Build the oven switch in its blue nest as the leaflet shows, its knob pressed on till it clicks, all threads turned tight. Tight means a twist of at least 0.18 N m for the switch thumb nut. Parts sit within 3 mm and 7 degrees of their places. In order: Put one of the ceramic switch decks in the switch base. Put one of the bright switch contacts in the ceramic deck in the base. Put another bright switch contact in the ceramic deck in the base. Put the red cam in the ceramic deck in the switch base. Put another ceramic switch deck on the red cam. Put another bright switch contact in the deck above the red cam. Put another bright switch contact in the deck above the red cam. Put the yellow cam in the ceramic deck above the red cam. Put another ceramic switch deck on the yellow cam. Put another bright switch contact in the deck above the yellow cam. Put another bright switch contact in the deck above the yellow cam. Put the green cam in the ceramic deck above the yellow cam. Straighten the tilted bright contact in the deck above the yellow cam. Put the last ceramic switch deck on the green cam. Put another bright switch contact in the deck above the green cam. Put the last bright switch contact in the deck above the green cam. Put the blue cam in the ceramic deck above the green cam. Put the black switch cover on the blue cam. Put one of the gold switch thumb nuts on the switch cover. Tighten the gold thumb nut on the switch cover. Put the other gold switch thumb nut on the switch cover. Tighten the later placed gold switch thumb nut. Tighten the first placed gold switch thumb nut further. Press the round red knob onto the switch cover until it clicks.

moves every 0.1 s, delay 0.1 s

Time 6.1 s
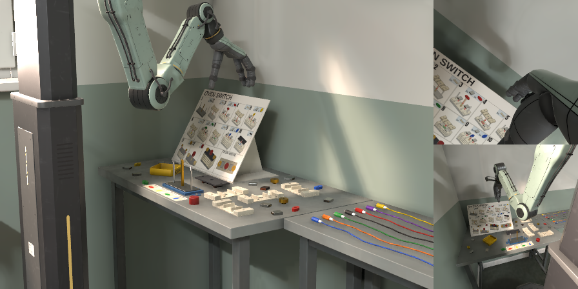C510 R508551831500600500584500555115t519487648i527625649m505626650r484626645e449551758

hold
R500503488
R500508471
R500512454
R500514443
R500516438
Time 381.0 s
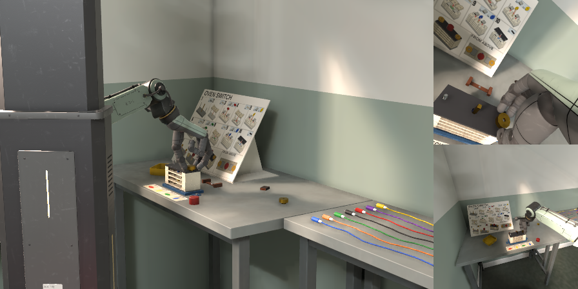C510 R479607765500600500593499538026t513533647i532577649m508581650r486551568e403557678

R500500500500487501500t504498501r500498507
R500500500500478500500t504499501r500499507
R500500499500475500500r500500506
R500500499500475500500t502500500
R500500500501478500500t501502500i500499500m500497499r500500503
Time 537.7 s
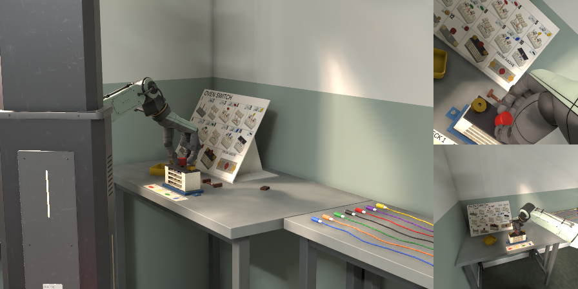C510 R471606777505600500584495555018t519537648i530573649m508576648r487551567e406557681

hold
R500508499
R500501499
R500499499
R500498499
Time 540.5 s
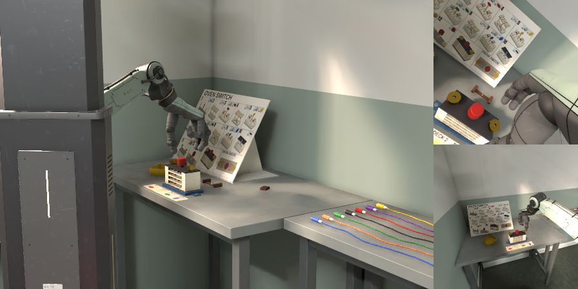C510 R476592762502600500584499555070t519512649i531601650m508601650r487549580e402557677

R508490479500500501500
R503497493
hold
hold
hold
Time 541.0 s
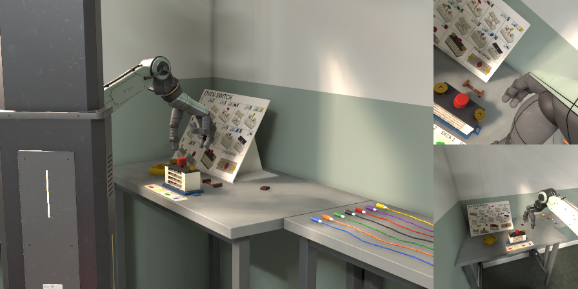C510 R479589755500600500584500555080t519506649i531605650m508606650r487549580e398556676

hold
hold
hold
hold
hold
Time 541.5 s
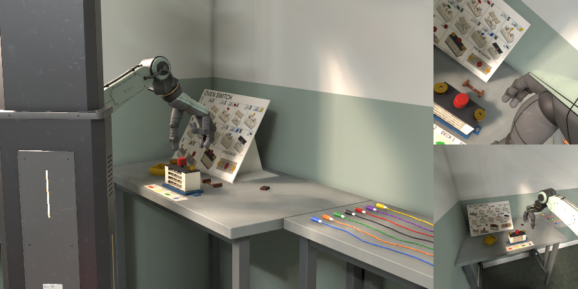C510 R479589755500600500584500555080t519506649i531605650m508606650r487549580e398556676

hold
hold
hold
hold
hold
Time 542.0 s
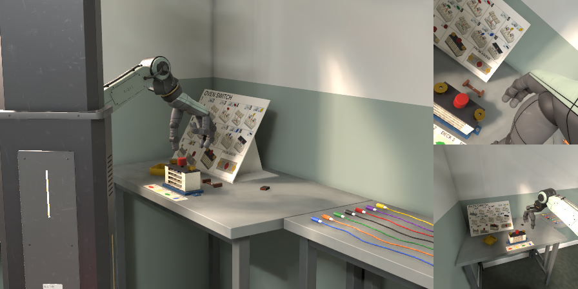C510 R479589755500600500584500555080t519506649i531605650m508606650r487549580e398556676

done
